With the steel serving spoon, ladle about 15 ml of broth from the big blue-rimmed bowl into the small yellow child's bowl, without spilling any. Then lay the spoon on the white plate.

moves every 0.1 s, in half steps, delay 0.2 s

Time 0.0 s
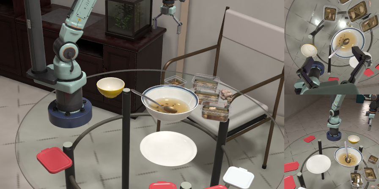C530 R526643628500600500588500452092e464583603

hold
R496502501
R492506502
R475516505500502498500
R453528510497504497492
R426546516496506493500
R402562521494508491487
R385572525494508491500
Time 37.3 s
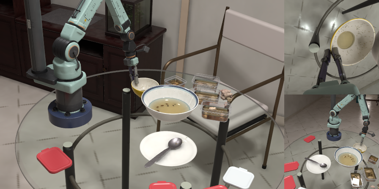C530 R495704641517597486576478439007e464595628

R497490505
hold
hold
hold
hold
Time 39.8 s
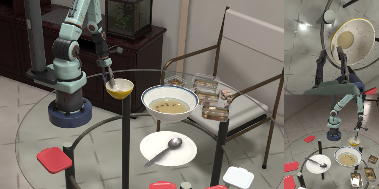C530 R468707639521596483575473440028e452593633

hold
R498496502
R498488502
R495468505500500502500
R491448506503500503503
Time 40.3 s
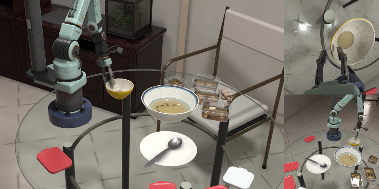C530 R468706639521596483575472440028e452593633

R491426508506500509500
R491408506511500514535
R495390505517500521500
R497380503520500524540
R498382500520500524535
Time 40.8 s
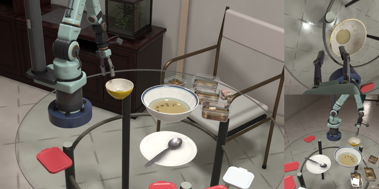C530 R466692640515598487577480439056e447582619

R500394500519500522517
R500422500514500517500
R500450500509500512500
R500474500
hold
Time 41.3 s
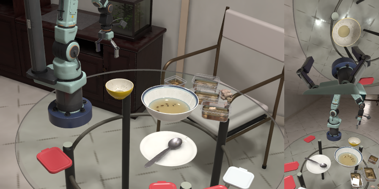C530 R466674640501600499578498438092e440576600

hold
hold
hold
hold
hold
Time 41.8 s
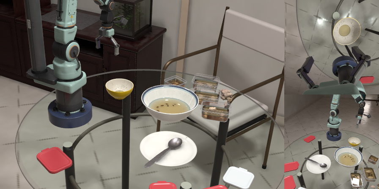C530 R466672640500600499578500438092e440575599

hold
hold
hold
hold
hold
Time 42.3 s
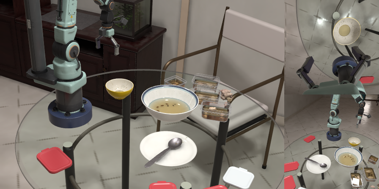C530 R466672640500600499578500438092e440575599

hold
hold
hold
hold
hold
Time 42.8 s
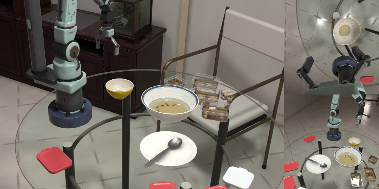C530 R466672640500600499578500438092e440575599

hold
hold
hold
hold
hold
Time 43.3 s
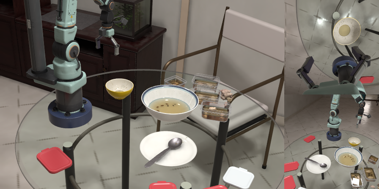C530 R466672640500600499578500438092e440575599

done
